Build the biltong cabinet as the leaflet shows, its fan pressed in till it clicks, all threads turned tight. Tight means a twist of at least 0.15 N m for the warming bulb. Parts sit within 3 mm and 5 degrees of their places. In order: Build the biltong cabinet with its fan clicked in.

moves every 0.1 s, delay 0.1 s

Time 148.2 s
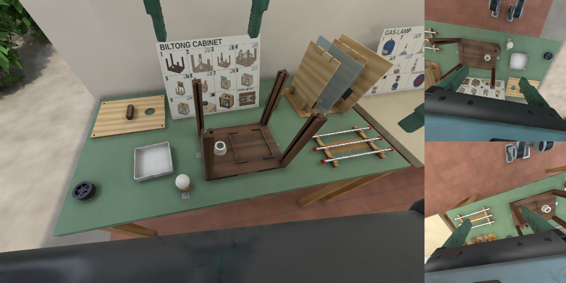C555 R589548291500600500400500491110e640507235 L498524310499600500400500490110e431494282 E495555

hold
R500497500 L500497500e501501502
R500490499e501495501 L500490499e502502506
R500482499501500500500e502488501 L500481498501500500500e504498506
R500476500e501480499 L500475499e505491504
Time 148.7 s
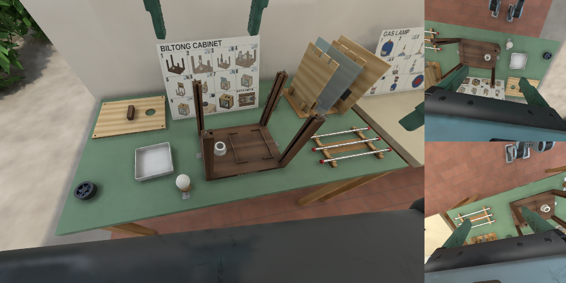C555 R589547291500600500400500491110e640509236 L498524310500600500400500490110e432498284 E495555

R500471500e499473498 L500471499501500500500e507486501
R500473499e498473497 L500473499e506484499
R500479499500500500500e499475496 L500478499e504484498
R500481500e499475496 L500480500e503483497
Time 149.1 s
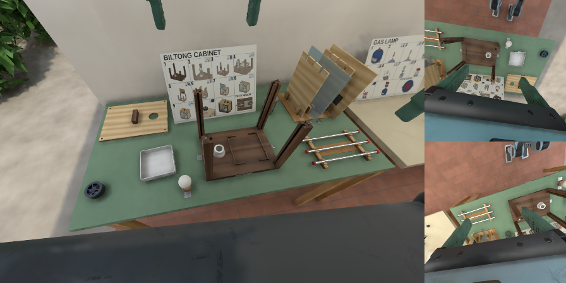C555 R588546295500600501400500491110e639509239 L498522314500600502400500490110e434503288 E495555

R500480500e499474496 L500481500e503483496
R500481500e498473496 L500482501e504483495
R500486501e498473497 L500487502499500500500e502485495
R500495502499500500500e498479500 L500497503e500491497
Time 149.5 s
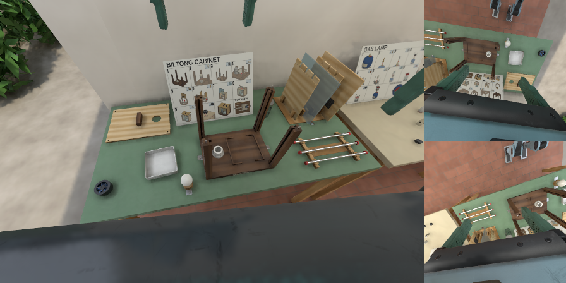C555 R588549301500600501400500491110e638508243 L497524320500600502400500490110e435506292 E495555

R500501502e499491502 L500503503499500500500
R500503501
hold
hold
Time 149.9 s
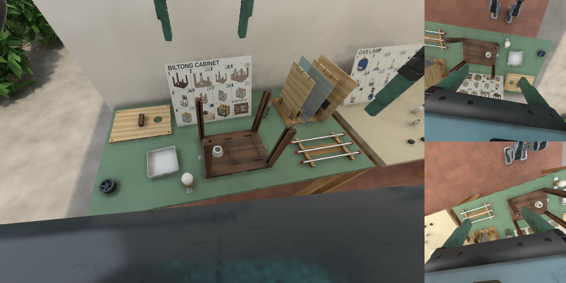C555 R588553304500600500400499491110e637507246 L497529324500600500400500490110e434508294 E495555

hold
B500499501
B502495503
B504490506
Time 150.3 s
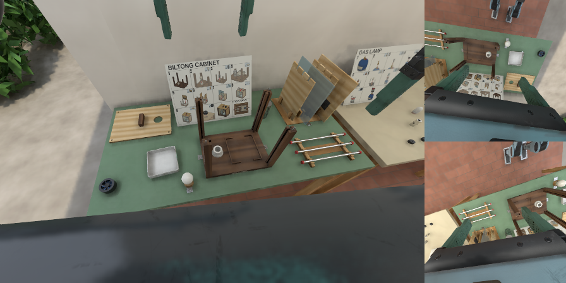C555 R588553304500600500400500491110e637507246 L497529324500600500400500490110e434508295 E495555

B505485510
B507480513
B508476515
B510472518
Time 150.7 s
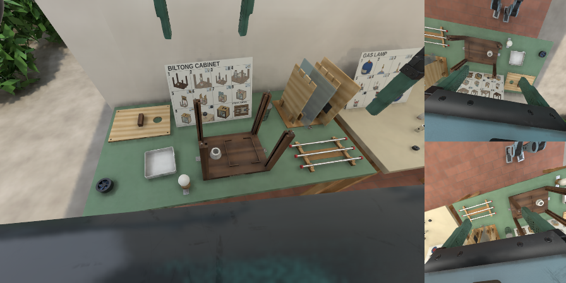C555 R588553304500600500400500491110e636507245 L497529324500600500400500490110e434508294 E495555

B511469520
B512467522
B513465523
B513464523
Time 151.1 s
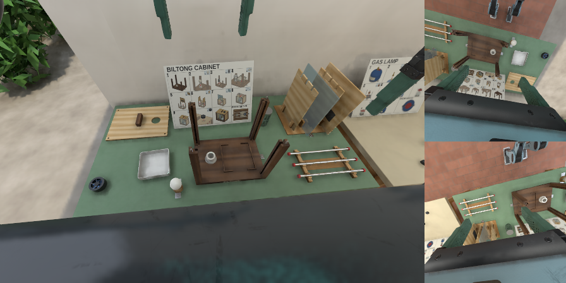C555 R588553304500600500400500491110e635507244 L497529324500600500400500490110e433508294 E495555

R500500501 B513464523
L500500500 B513464524
B513465523
B512467522
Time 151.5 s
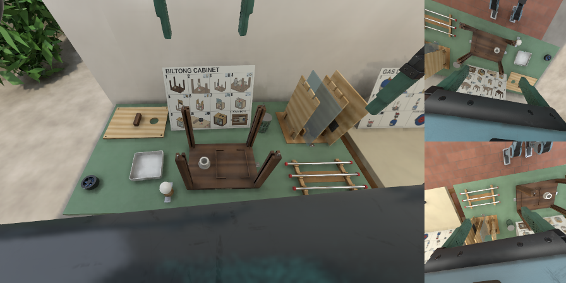C555 R588553304499600500400499491110e635507244 L497529324500600500400500490110e433508294 E495555

B511469520
B510471519
B509474516
B508479514
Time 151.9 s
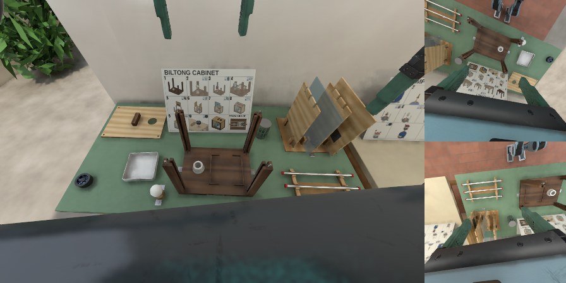C555 R588553304499600500400499491110e636507245 L497529324500600500400500490110e433508294 E495555

B506484511
B504488508
B502493504
hold
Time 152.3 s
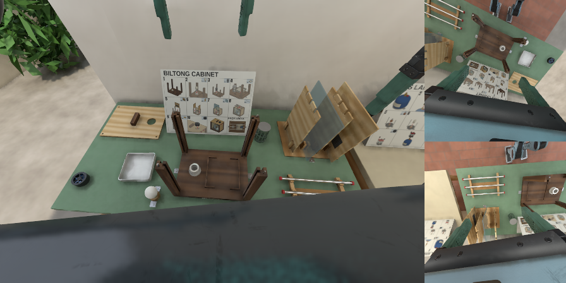C555 R588553304499600500400499491110e637507245 L497529324500600500400500490110e434508294 E495555

hold
hold
hold
hold
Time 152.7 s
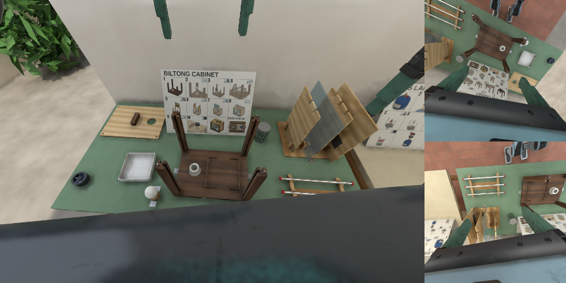C555 R588553304500600500400500491110e637507246 L497529324500600500400500490110e435508295 E495555

hold
E500489
E499467
E498446
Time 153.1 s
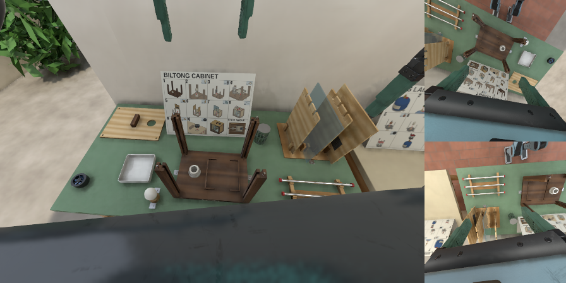C554 R588553304499600500400499491110e637508246 L497529323500600500400500490110e434508294 E495553

E498441
E499458
hold
hold
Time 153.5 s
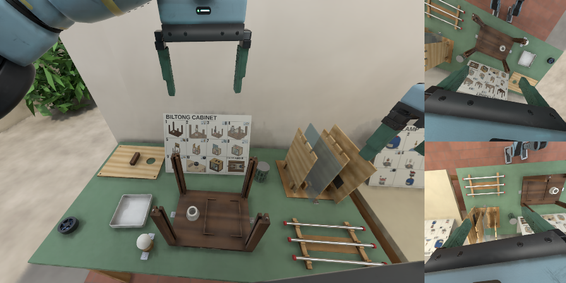C541 R587557302499600500400499490110e637512244 L497533321500600500401500490110e434512291 E494541

hold
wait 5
R502500500
R503500499500501500500
R505500498e501500495
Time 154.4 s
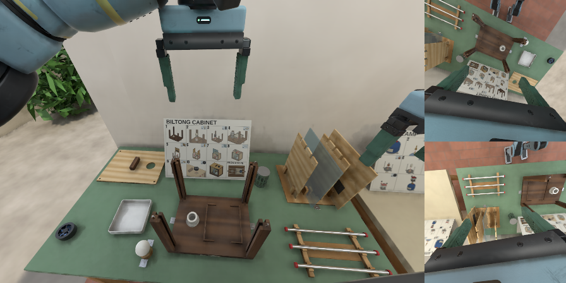C540 R587557302500600500400500490110e637512244 L497534321500600500401500490110e434513291 E494540

R507500498501501499500e501499493
R508499497501502499500e502501493
R509500496500502499500e502502493
R511500496500502499500e502502491
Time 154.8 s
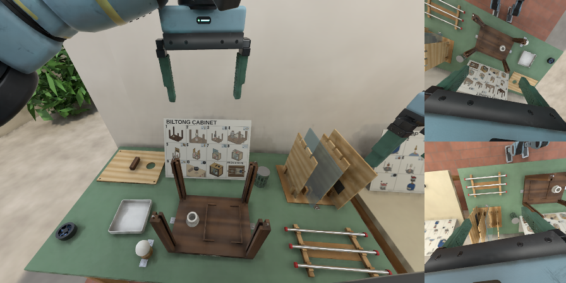C540 R590557301500600501400500493110e638513241 L497534321500600500401500490110e434513291 E494540

R512500496501503499500e503504490
R512500495501503499500e504505489
R513501494500502499500e503504489
R514502493500502499500e503505488
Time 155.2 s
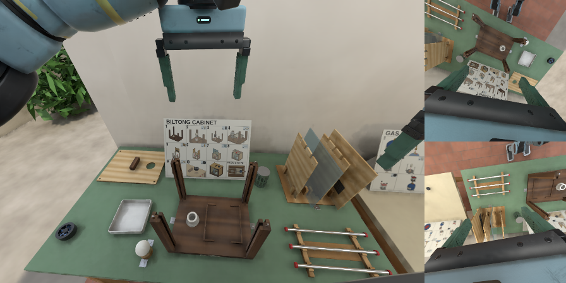C540 R595557299501600502400501496110e639515237 L497534321500600500401500490110e434513291 E494540

R514502493500503500500e504507487
R514503493500503500500e504508487
R514504493500503500500e504509488
R513504492500503500500
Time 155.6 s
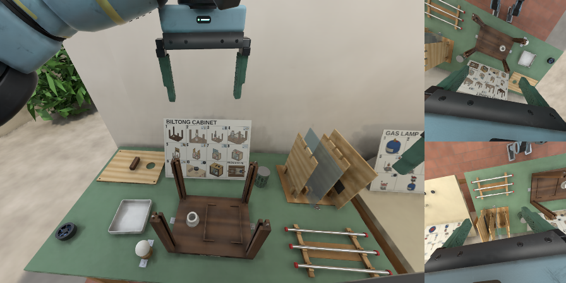C540 R601558296502600502400502500110e641518231 L497533321500600500401500490110e434513291 E494540

R513504492
R512506492500502500500e505513488
R511507492e505515491
R510507493500501501500e504515492
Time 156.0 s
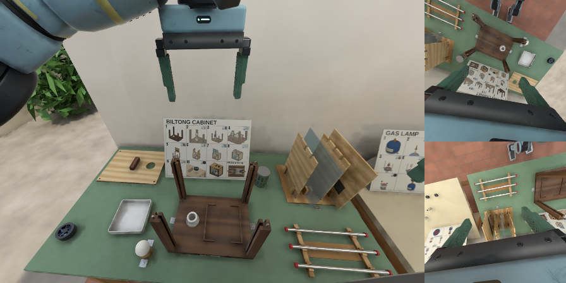C540 R606560293501600502400501504110e643523226 L497534321500600500401500490110e434513291 E494540

R508508494e504515493
R507509494499501501500e503515496
R506508495499500501500e503515497
R505509496e503516497
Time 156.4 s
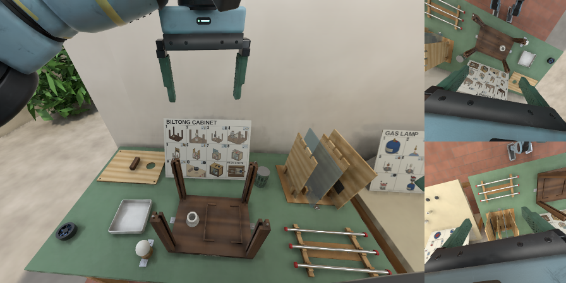C540 R610564290500600502400500505110e644530223 L497534321500600500401500490110e434513291 E494540

R504508496500499501500e503517497
R503509497e503517499
R501508498499498501500e502513502
R500508498e502513502
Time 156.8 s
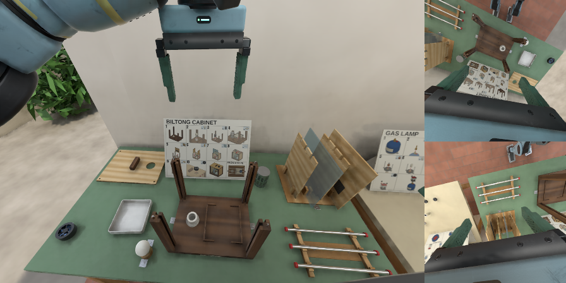C540 R612568289498600502400498503110e646537222 L497534321500600500401500490110e434513291 E494540

R500508499499498500500e502514502
R500507500500497500500e501513504
R499506500500497500500e501512504
R499505500500498500500e501511503
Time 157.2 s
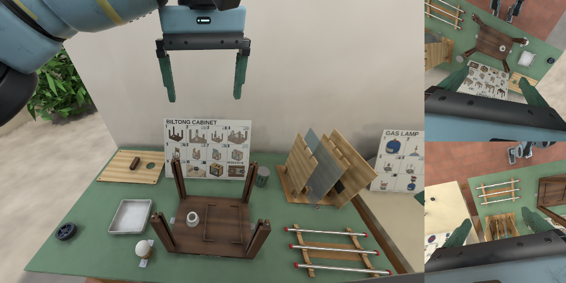C540 R612571288498600501400498500110e646542223 L497534321500600500401500490110e434513291 E494540

R498505501499498500500e501509505
R498504502499497500500e501507505
R499504502500497500500e500506505
R499504501500498500500e500506504
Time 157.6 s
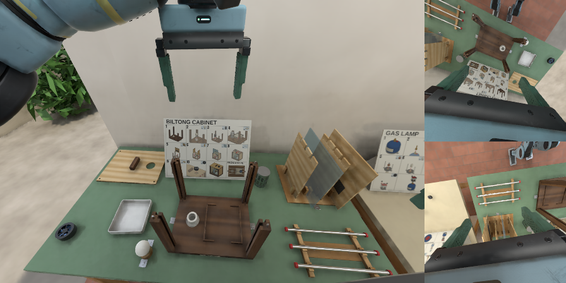C540 R611573288498600500400498496110e647546225 L497533320500600500401500490110e434512291 E494540

R498503501500498499500e500504505
R498502501500498499500e500504505
R499502501e500504503
R499502501500499500500e500503503
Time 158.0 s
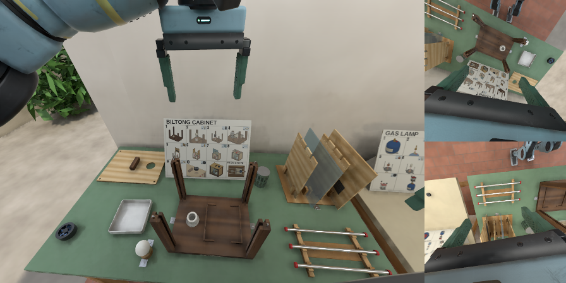C540 R610574289499600500400499493110e647548227 L497534321500600500401500490110e434513291 E494540

R499501500500498500500e500502502
Re500502502
hold
R500500501
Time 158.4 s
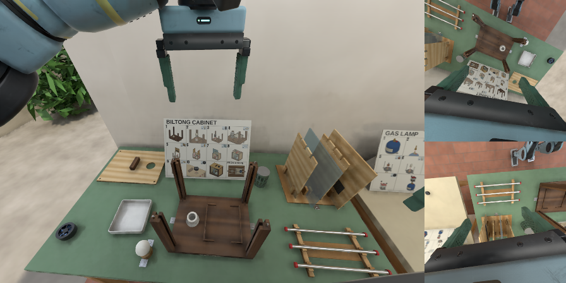C540 R610575289499600500400499491110e647550228 L497534321500600500401500490110e434513291 E494540

hold
hold
L496505498500497500460e492498499
L492510496500492500500e484495497
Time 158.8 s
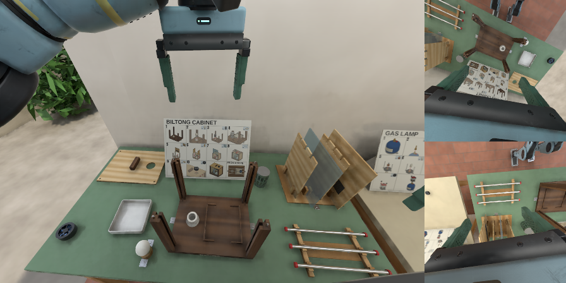C540 R610575290499600500400499491110e647550228 L497534321500600500401500490110e434513291 E494540

L486517493500487500500e475494495
L483521491500484500500e470491491
Re499497499 L480526490500482500500e468493490
L480526490500482500500e470499492
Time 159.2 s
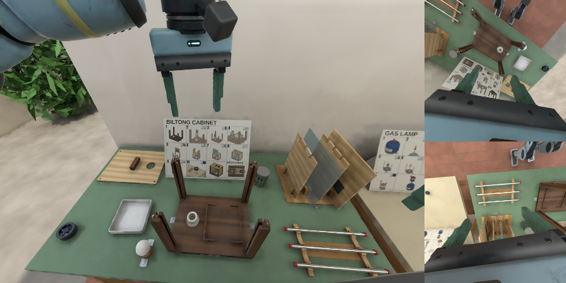C540 R610575290499600500400499491110e647550228 L491541319499600501404499472070e424511289 E494540

L480527490499482500500
L481523490500482499500
R500500500500500499500 L480525490500481499500
L479526490500481500500
